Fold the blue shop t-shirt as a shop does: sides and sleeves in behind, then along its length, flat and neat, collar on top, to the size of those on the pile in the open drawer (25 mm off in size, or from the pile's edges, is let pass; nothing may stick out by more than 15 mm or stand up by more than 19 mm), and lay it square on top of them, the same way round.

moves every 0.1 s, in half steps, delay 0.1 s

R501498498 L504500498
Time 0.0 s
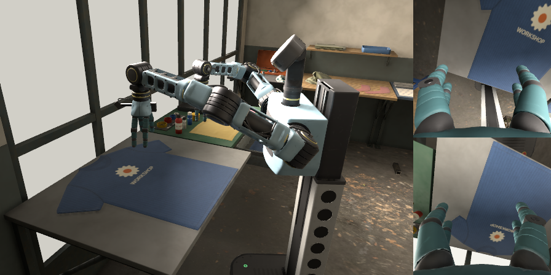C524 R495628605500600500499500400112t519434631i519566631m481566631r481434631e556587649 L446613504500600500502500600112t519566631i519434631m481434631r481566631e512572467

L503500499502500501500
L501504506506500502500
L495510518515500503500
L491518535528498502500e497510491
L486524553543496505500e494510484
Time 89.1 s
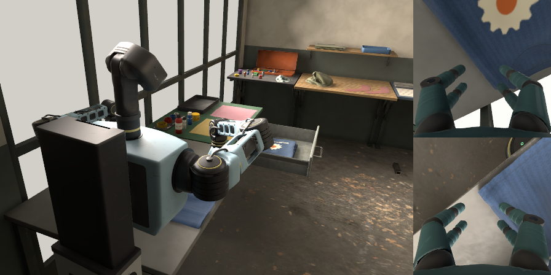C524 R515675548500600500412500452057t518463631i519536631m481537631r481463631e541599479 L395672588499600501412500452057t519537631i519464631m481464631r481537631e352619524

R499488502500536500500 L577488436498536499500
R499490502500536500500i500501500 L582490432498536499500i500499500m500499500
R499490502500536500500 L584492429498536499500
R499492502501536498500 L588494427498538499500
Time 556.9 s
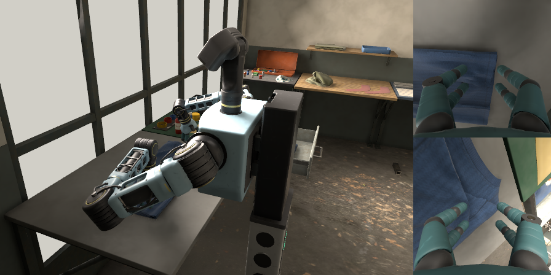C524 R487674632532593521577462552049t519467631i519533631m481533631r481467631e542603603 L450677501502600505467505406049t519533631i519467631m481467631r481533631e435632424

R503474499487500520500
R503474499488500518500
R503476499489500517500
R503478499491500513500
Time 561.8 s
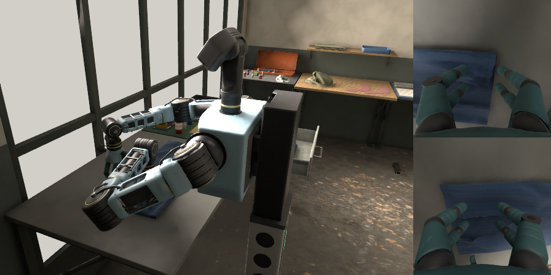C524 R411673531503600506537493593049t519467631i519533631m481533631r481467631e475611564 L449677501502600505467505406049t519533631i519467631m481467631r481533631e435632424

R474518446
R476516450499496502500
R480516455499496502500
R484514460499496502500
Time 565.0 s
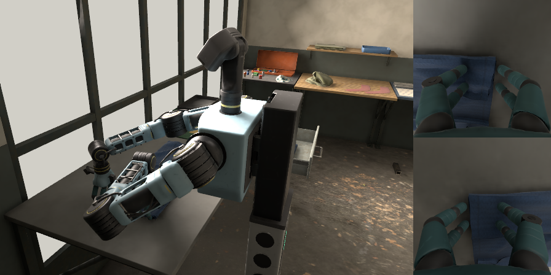C524 R403689517503600508537491592051t519467631i519533631m481533631r481467631e470617543 L449689499503600508466508406051t519534631i519467631m481467631r481533631e437636419

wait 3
Lm500499500
R502500501 L503502499500502500500
R502502501 L502504501
R502502501500502500500 L502506501
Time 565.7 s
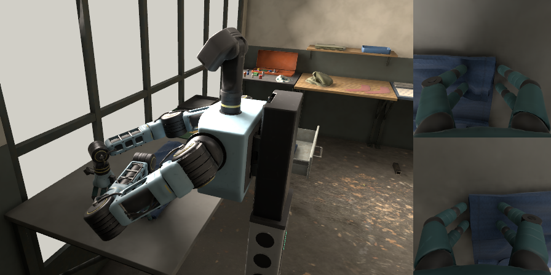C524 R403690517503600509537491592051t519467631i519534631m481533631r481467631e470617543 L449690499503600508466509406051t519534631i519467631m481466631r481533631e437636419

R503502499 L502506501
R503504499
Rt500501500i500499500m500499500r500501500 L502504501501500498500t500499500i500501500m500501500r500499500
R503504502t500503500i500495500m500495500r500505500 Lt500496500i500506500m500506500r500494500
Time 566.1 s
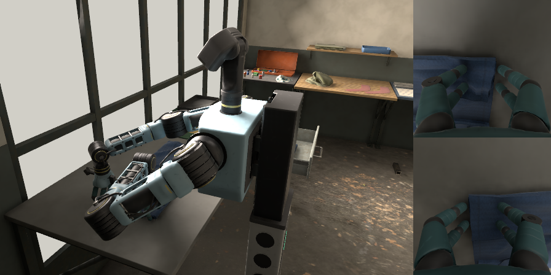C524 R403690517503600508538491592050t519467631i519534631m481533631r481468631e470617542 L449690499503600508465508407051t519534631i519467631m481466631r481533631e437636420

R504504505t500508499i500488498m500488498r500511498 L502504504504500498500t500490499i500515498m500515498r500485498
R504504508504500498500t500515497i500478495m500478495r500522495 L504504505t500482496i500527493m500527493r500473493
R506502509t500515497i500479494m500480495r500520495 L504504508506500499500t500482495i500526491m500526491r500473491
R506500509504500498500t500511498i500484496m500485496r500515496 L504502508506500499500t500491498i500512497m500512497r500488497
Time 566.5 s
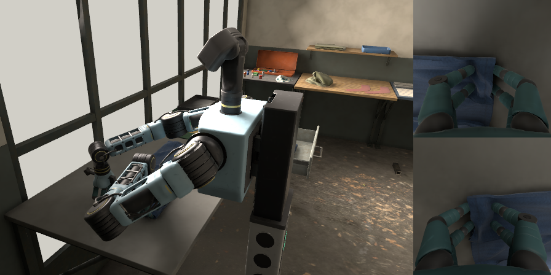C524 R404690518504600509538490592019t519480629i519516628m481515628r481485628e470618542 L449690500504600509466510407012t519517628i519489626m481488627r481512626e438636419

R507500507504500498500t500505500i500494500m500494500r500506500 L504500508506500499500t500498502i500500502m500501502r500499502
R507500507506500499500t500501501i500500501m500500501r500500501 L506500506506500499500t500502502i500495503m500498502r500502502
R507502507506500499500t500498502i500505503m500505503r500495503 L504500508504500498500t500503502i500493503m500495502r500504502
R506502509506500499500t500493502i500511503m500511503r500489503 L506502509504500498500t500507502i500488503m500490503r500509503
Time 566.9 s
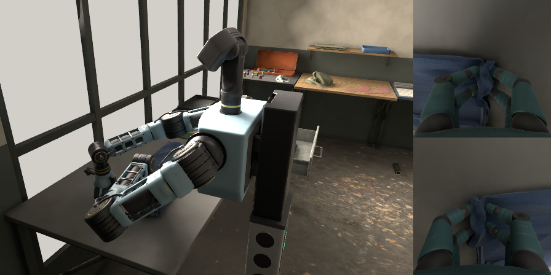C524 R404690519504599512538487592012t519483629i519512628m481512628r481488628e470617542 L449690501504599512466513407012t519516629i519488628m481487628r481514628e438636419

R506502509504500498500t500496502i500509503m500509503r500492503 L506502509504500498500t500506502i500491503m500492503
R506502509504500498500t500495501i500508502m500508502r500491502 L506504509506500499500t500506502i500494502m500493502r500507502
R504504508504500498500t500498501i500504501m500503501r500495502 L504504508506500499500t500504502i500498501m500498501r500502501
R504504508504500498500t500502500i500497500m500497500r500501501 L504504508506500499500t500500501i500503499m500504499r500496499
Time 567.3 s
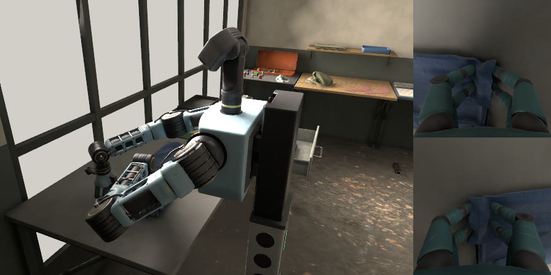C524 R405690520505599514538485591026t519479631i519521631m481521631r481482630e470617542 L450690502505599514466515407025t519520630i519480631m481479631r481521631e438637419

R504504508504500498500t500507498i500488497m500488497r500510498 L503504507504500498500t500492498i500513496m500515495r500486496
R504504508504500498500t500516494i500475490m500476490r500522491 L503504507504500498500t500483494i500526489m500527488r500474489
Rt500523489i500466480m500466480r500532481 Lt500476488i500535479m500535478r500465479
R505500503t500523488i500468478m500468478r500532478 Lt500479489i500530480m500533478r500467478
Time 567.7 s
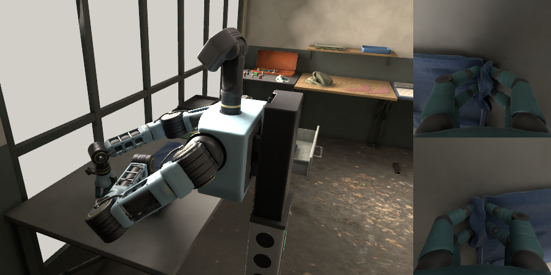C524 R405691521506599516537483591003t519488628i519508627m481510628r481491628e470617542 L450690503506599516466517408002t518510627i519493626m481491627r481510628e438637419

Ri500470479m500468478r500532478 L503500502t500480489i500530480m500533478r500467477
R503502502t500522489i500469479 L503502502i500530479r500466477
Rt500522488r500532477 L502504501t500479489m500533477
R504504501i500469478m500467477 L502504501r500466476
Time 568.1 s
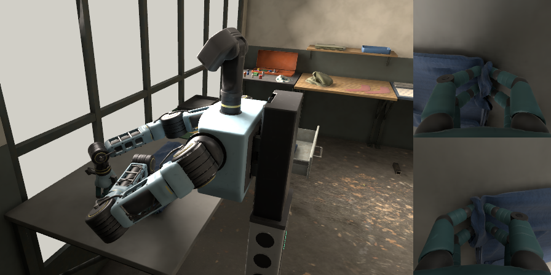C524 R405691521506599516537483591003t519489628i519508627m481510628r481491628e470617542 L450690503506598516466517408002t518511627i519493627m481491628r481510628e438637419

hold
L502504501m500533476
Rr500533477
R503504502
hold
L502506501
hold
L502504501
hold
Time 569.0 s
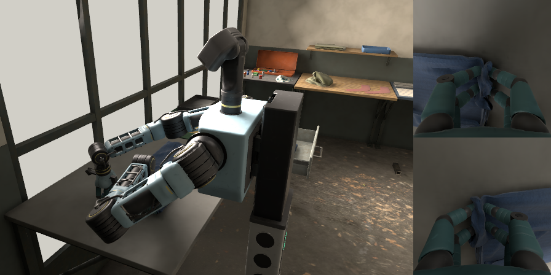C524 R405691521506599516537483591003t519489628i519508627m481510628r481492628e470617542 L450690503506598516466517408002t518510628i519493627m481491628r481510628e438637419

hold
R502498501 L502500501
R502492501 L502494501
R502486501 L502488501
R502482501 L502482501
R502476501 L502478501i500531478r500465475
R503474499 L502474501
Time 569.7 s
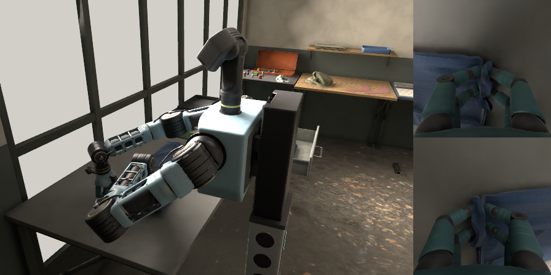C524 R405689521506599516537483591003t519489628i519508627m481510628r481492628e470616543 L450689504506598516466517408001t518510628i519493627m481491628r481510628e438637419

R503472499 L502474501
R502470501 L503472502
R503468502501500498500 L503470502
R503466502 L503466502
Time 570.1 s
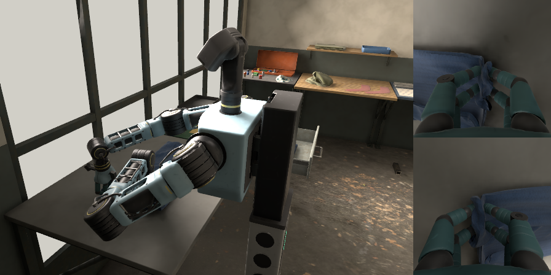C524 R405685521506599516537483591003t519489628i519508627m481510628r481492628e470614544 L450684504506598516466517408001t518510628i519493627m481491628r481510628e437635420

R502464504 L502464504
R504462505500500500500 L503462507499500502500
R504460508497500501500 L503462509
R507458512 L505460511497500501500
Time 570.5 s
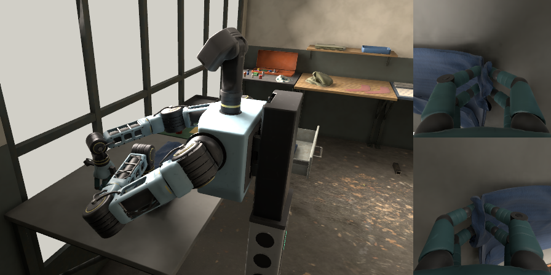C524 R405679522507598516537483591003t519489628i519508627m481510628r481492628e469612547 L450679504506599516466517408001t518510628i519493627m481491628r481510628e436634421

R507456514497500501500 L507458514497500501500
R509456516497500501500 L506456516
R508458517497500501500 L508458517496500502500
R508458520497500501500 L508458517
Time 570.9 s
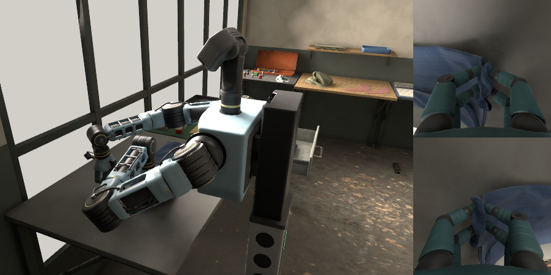C524 R405673524506599515537484591003t519489628i519508627m481510628r481492628e470609552 L451672507506599515466516407001t518510628i519493627m481491628r481510628e435632425

R508458520497500501500 L508460517496500502500
R508460520496500502500r500533476 L508460520
R509460518 L508462520496500502500
R510462521496500502500 L508462520496500502500t500478488
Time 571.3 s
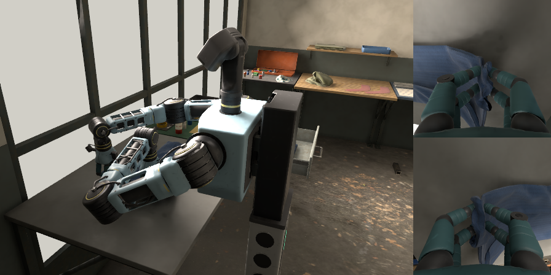C524 R406666527505599513537486592003t519489628i519508627m481510628r481492628e471606557 L452666509505599513466514407001t518510628i519493627m481491628r481510628e434629431

R510462521 L508464520494500501500
R510464521494500501500 L510464521e491470535
R509464523 L510466524496500502500e490462537
R510466524494500501500 L510466524496500502500e488456535
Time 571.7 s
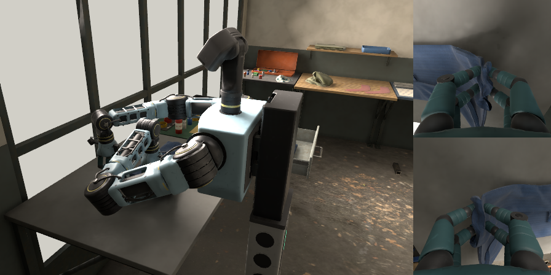C524 R407660530504599510537489592003t519489628i519508627m481510628r481492628e473604562 L453660513504599510466511407001t518510628i519493627m481491628r481510628e432625436

R510468524 L510468524496500502500e491458535
R510470524494500501500 L510470521496500502500e494460534
R510472524496500502500 L510472521496500502500e496462534
R510474524496500502500 L510474521496500502500e498462532
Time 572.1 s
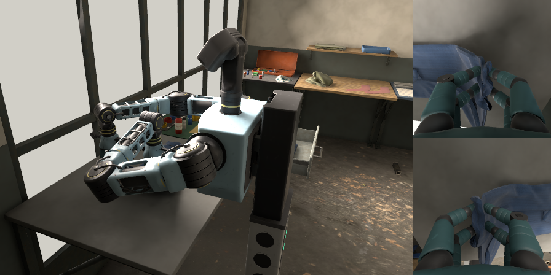C524 R409656534504600508538491592003t519489628i519508627m481510628r481492628e475602567 L454656517503600508466509406001t518510628i519493627m481491628r481510629e431619442

R510476521496500502500 L510476521494500501500m500533476e499464531
R510476521496500502500 L508478520e500464529
R509478518494500501500 L508480520496500502500e501464527
R509480518 L507480519e502466526
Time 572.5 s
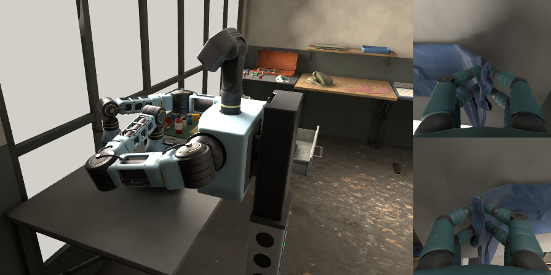C524 R410652538502600506538494592003t519489628i519508627m481510628r481492628e477601571 L455652520502600505466506406001t518510628i519493627m481492628r481510629e431613447

R508484517497500501500 L508482517496500502500e503472524
R507486514497500501500 L507484514
R506490509
R504492505
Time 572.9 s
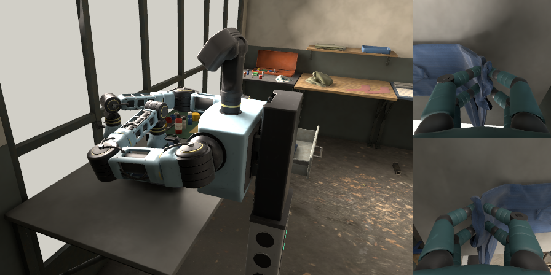C524 R411650540502600504538496593003t519489628i519508627m481510628r481492628e478600573 L456649523501600504465504406001t518510628i519493627m481492628r481510629e432609450

hold
L501498498
Ri500469478
hold
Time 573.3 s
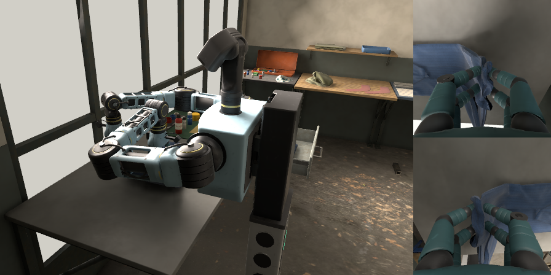C524 R411649541502600503538496593003t519489628i519508627m481510628r481492628e479600573 L456649523501600503465504406001t518510628i519493627m481492628r481510629e432609451

hold
hold
R502500497
hold
R501498496
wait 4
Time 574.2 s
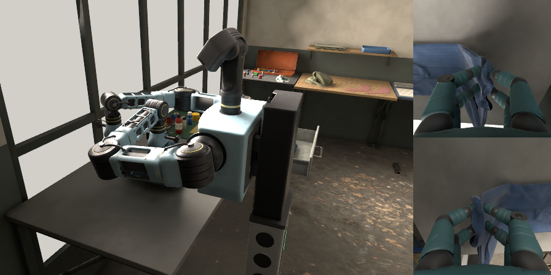C524 R411649541502600503537496593003t519489628i519508627m481510628r481492628e478600573 L456649523501600503465504406001t518510628i519493627m481492628r481510629e432609451

B500498500
B500492500
R503500499 B500483500
R505500503 L503500502 B500473500
R506500506499500502500 B500464500
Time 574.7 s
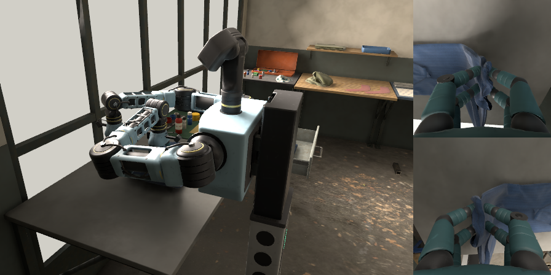C524 R412649544502600504537496593003t519489628i519508627m481510628r481492628e481600579 L458649527502600504466504406001t518510628i519493627m481492628r481510629e434609457

B499456500
B499449500
B499444501
B500440501
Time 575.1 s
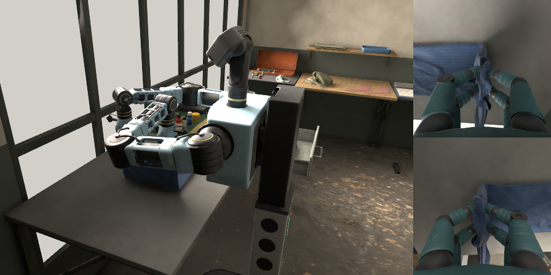C524 R420649563502600503537496593003t519489628i519508627m481510628r481492628e488600599 L465649546501600504466504406001t518510628i519493627m481492628r481510629e442609476

B500437500
B499434500
B499434500
B499435500
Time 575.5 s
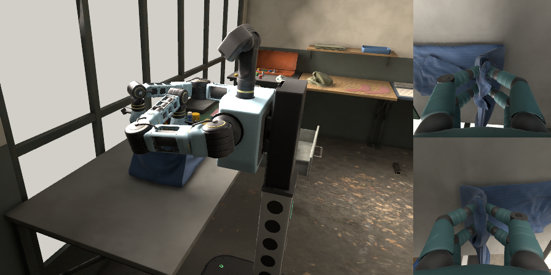C524 R429649589502600503537497593003t519489628i519508627m481510628r481492628e498600625 L475649572502600504466504406001t518510628i519493627m481492628r481510629e452609502

B500437500
B500440501
B500445501
B499451500
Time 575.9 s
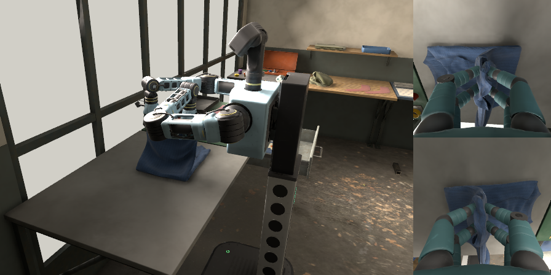C524 R439649614501600503537497593003t519489628i519508627m481510628r481492628e507600649 L484649597501600503466504406001t518510628i519493627m481492628r481510629e461609526

B499458500
B499466500
B500475500
B500484500
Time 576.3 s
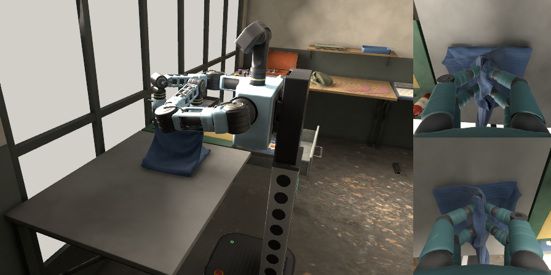C524 R445649630501600503537497593003t519489628i519508627m481510628r481492628e513600663 L491649613501600503466504406001t518510628i519493627m481492628r481510629e466609540

B500493500
hold
hold
hold
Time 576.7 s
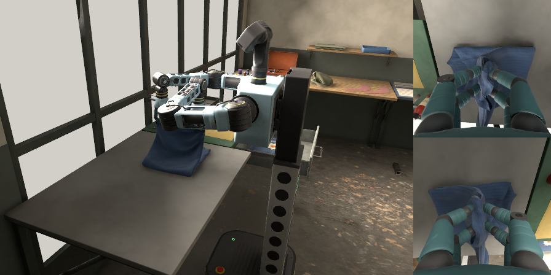C524 R446649632502600503537497593003t519489628i519508627m481510628r481492628e513600665 L491649615501600504466504406001t518510628i519493627m481492628r481510629e467609542

hold
hold
hold
hold
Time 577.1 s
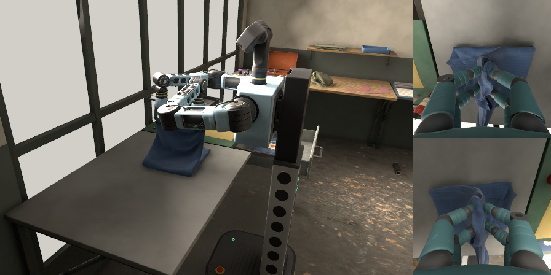C524 R446649632502600503537497593003t519489628i519508627m481510628r481492628e513600665 L491649615501600503466504406001t518510628i519493627m481492628r481510629e467609542

hold
hold
R499498497 L499500497 B500499500
R499498494 L497500493 B499497500
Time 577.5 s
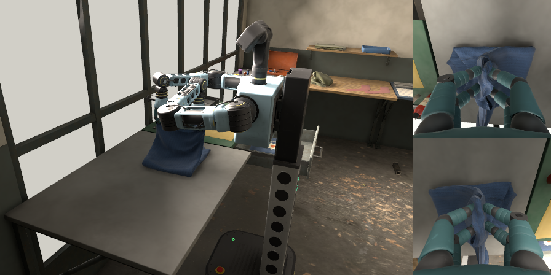C524 R446649632502600503537497593003t519489628i519508627m481510628r481492628e513600665 L491649615501600504466504406001t518510628i519493627m481492628r481510629e467609542

R494498491 L494498491 B498495500
R492498487 L492498487 B497493500
R487498484 L487498484 B496492500
R483500479 L483500479 B495490500
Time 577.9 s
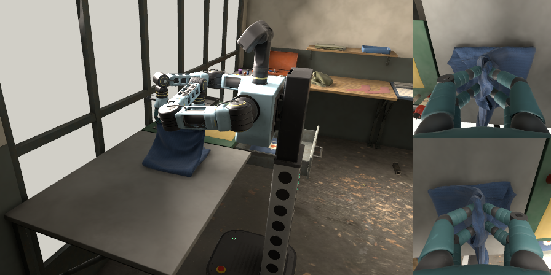C524 R446649633502600503537497593003t519489628i519508627m481510628r481492628e514600665 L492649616501600504466504406001t518510628i519493627m481492628r481510629e468609542

R480498477 L480500477 B494488500
R477498473 L477498473 B494487500
R476498474 L475498473 B494487501
R474500470 L472498469 B493486501
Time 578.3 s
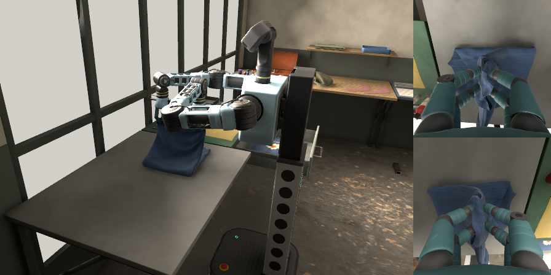C524 R447649633502600503537497593003t519489628i519508627m481510628r481492628e515600664 L492649616501600504466504406001t518510628i519493627m481492628r481510629e471610542

R472500469 L471500468 B493486500
R474498468 L472500469 B493486500
R474498470 L474500470 B494487500
R476498472 L476498472 B494488500
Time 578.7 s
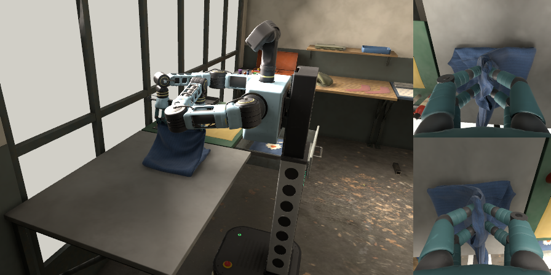C524 R447649633502600503537497593003t519489628i519508627m481510628r481492628e517599661 L492649616501600504466504406001t518510628i519493627m481492628r481510629e475610541

R478498475 L476498474 B495489500
R481498478 L480498477 B496490500
R485498480 L483498482 B496492500
R488500485 L488500485 B497494500
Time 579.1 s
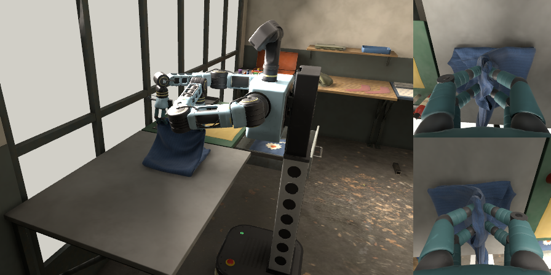C524 R447649633502600503537497593003t519489628i519508627m481510628r481492628e518598657 L492649615501600504466504406001t518510628i519493627m481492628r481510629e477610540

R493498488 L493500488 B498496500
L496500492
hold
hold
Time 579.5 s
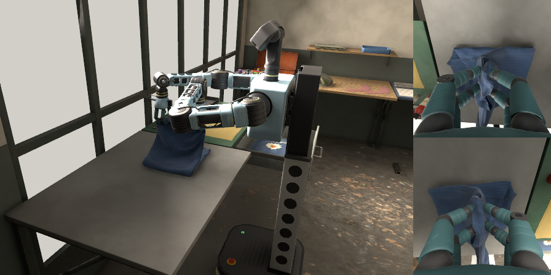C524 R446649632502600503537497593003t519489628i519508627m481510628r481492628e518598655 L492649615501600504466504406001t518510628i519493627m481492628r481510629e478610539

hold
hold
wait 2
R505504503 L502504504
R504510508499500502500 L504510508497500501500
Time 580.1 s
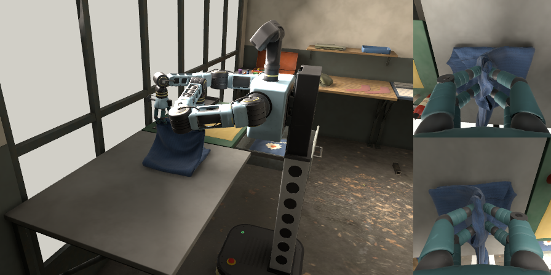C524 R446649632502600503537497593003t519489628i519508627m481510628r481492628e518598655 L491649615501600504466504406001t518510628i519493627m481492628r481510629e478610539

R507516512496500502500 L505514513
R507518514 L506518516496498502500
R508522517494500501500 L507520519496498502500
R508524517494498501500 L507524519496498502500
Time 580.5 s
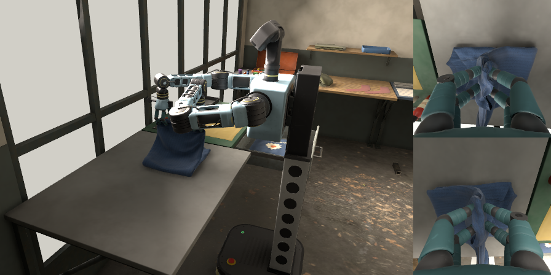C524 R447652634501600501537498593003t519489628i519508627m481510628r481492628e519600658 L492652617501600502467502406001t518510628i519493627m481492628r481510629e478611542

R508526520493498503500 L508526520495500504500m500533476
R508528520 L507528522493500503500
R510530521495500504500 L509528523493500503500
R510532521493500503500 L507530522493498503500
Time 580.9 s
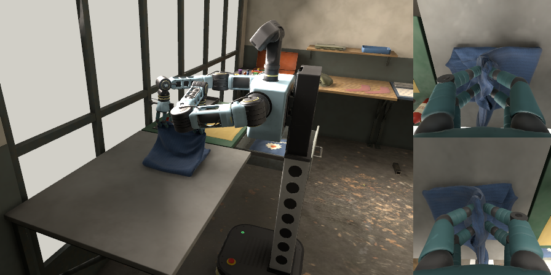C524 R447657637499600498536502593003t519489628i519508627m481510628r481491628e520603663 L493657620500600498467498406001t518510628i519493627m481492628r481510629e480612547

R508532520492500504500 L507532522493498503500
R508534520491500503500 L508534520493500503500
R508536520492500504500 L508536520492500504500
R508538520491500503500 L508538520492500504500
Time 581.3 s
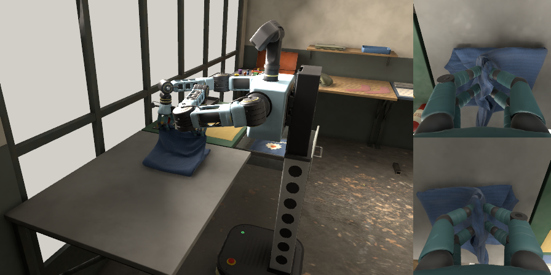C524 R448662640498600494536506593003t519489628i519507627m481509628r481491628e523606668 L494662624498600494467494406001t518510628i519493627m481492628r481511629e481613552

R507540522491500503500 L508540520492500504500
R508538520491500503500 L507540519492500504500
R508538520492500504500 L507538519491500503500
R508536517492500504500t500523487i500469478 L506538516491500503500
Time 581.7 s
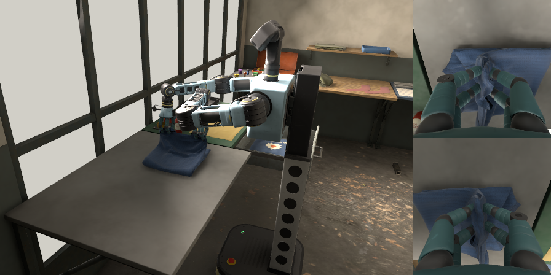C524 R449668644496599489536512593003t519488628i519507627m481509628r481491628e525610672 L495668627496599489468488406001t518510628i519493627m481492628r481511629e484615558

R506536516492500504500 L506536516492500504500r500464474
R507534514491500503500 L505534513492500504500
R507532512491500503500 L507532512493500503500
R508532510 L505532511493500503500
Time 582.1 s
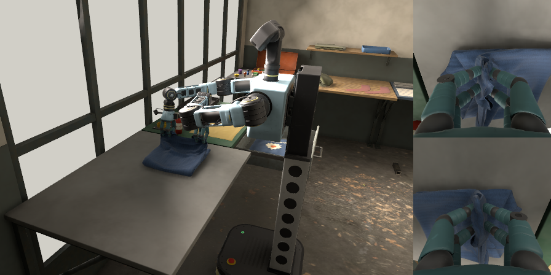C524 R450674646494599484536517592003t519488628i519507627m481509628r481491629e527613675 L495674629495599484468483407001t518511628i519493627m481492628r481511629e487617563

R504528508493500503500 L506530509493500503500
R504528508493500503500 L504528508493500503500
R504524508492500504500 L506524506493500503500
R506522506r500534475 L504522505493500503500
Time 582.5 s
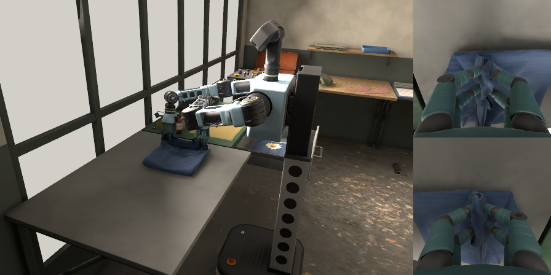C524 R450679648493598481535521591003t519488628i519507627m481509628r481491629e529616676 L496679631493598480468479408001t518511628i519493627m481492628r481511629e490618566

R505520503493500503500 L504520505
R503516502 L502516504496500502500
R503510502496500502500 L502512501
hold
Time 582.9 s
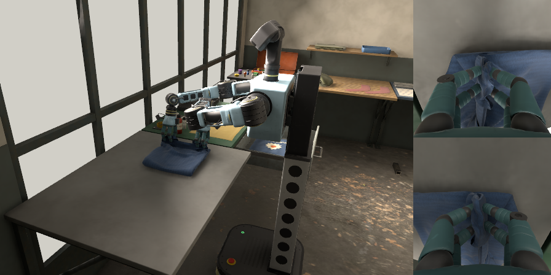C524 R450682649491597478535524591002t519488628i519507627m481509628r481491629e530617677 L496682632493597478468476408001t518511628i519493627m481493628r481511629e492619569

R503502499 L501502498499500502500
hold
hold
hold
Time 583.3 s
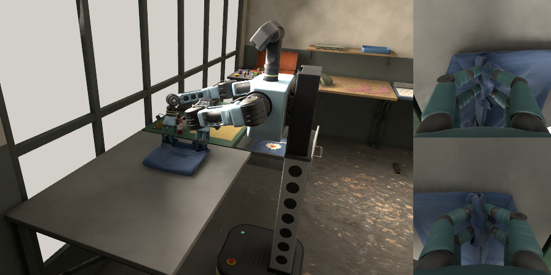C524 R451682649491597477535524590002t519488628i519507627m481509628r481491629e530618677 L496682632492597477468476408001t518511628i519493627m481493628r481511629e492619569

R501492496 L501492496
R499486494501500498500 L499486494503500499500
R498480492503500499500 L498482492
R500478490504500498500 L498478489504502498500
R500476490504500498500 L497478486
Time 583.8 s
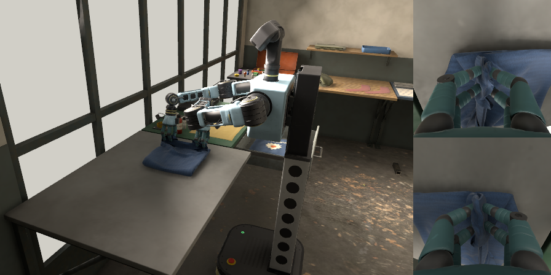C524 R450680648491597478535523591002t519488628i519507627m481509628r481491629e529616677 L496680631492597478468477408001t518511628i519493627m481493628r481511629e490619568

R499476487504500498500 L497478486
R497478486 L496480485503500499500
R497482483 L497482483503500499500
R495486482503502499500 L496486481e486490481
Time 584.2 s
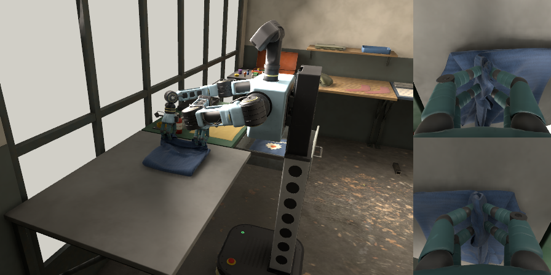C524 R450677646492598480535521591002t519488628i519507627m481509628r481491629e528615675 L495677629493598480467479408001t518511628i519493627m481493628r481511629e488618565

R496492481 L495490479
R496496478 L492494476500502500500
R495498475 L494498474
R496498481 L494500477
